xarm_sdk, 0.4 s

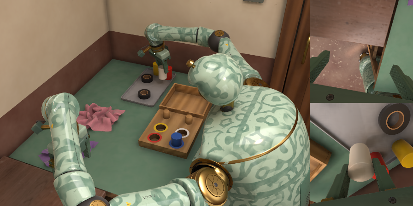R 617 -472 96, -10 -21 -97, 89 -46 1, 40. L 502 317 224, 0 0 -100, 0 -100 0, 110. Base. Camera -40 808 955, 39 -70 -59, -88 -47 -3
right.set_servo_cartesian([617.4, -472.3, 96.0, 179.4, 13.2, 62.6])
right.set_gripper_position(306)
left.set_servo_cartesian([502.1, 316.6, 224.3, -180.0, 0.1, 0.1])
left.set_gripper_position(850)
base.move(0.0, 0.0, 0.0)

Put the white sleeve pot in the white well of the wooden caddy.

right.set_servo_cartesian([576.5, -417.9, 136.4, 179.6, 13.7, 62.3])
right.set_gripper_position(229)
left.set_servo_cartesian([502.0, 316.9, 224.2, -180.0, 0.0, 0.1])
